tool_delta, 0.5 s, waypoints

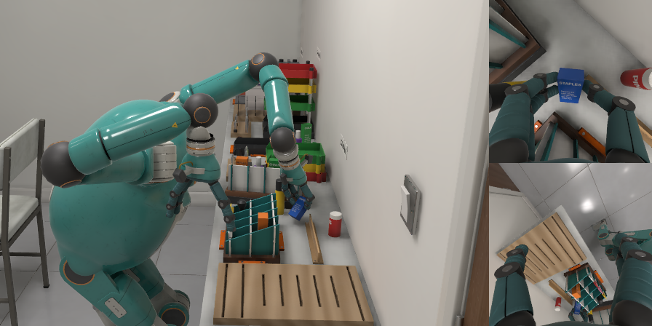R -82 539 1190, 0 100 0, -87 0 50, 126, tips 0 -75 145, 12 74 146, -12 74 146. L 186 708 1683, 29 92 28, 62 4 -78, 31, tips 0 24 145, 12 -24 146, -12 -24 146. Base. Camera 754, 1 33 94, 100 -2 0

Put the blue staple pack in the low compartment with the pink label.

Rt500500500i500500500m500500500 L516494501515532473486t500489496i500509497m500509497
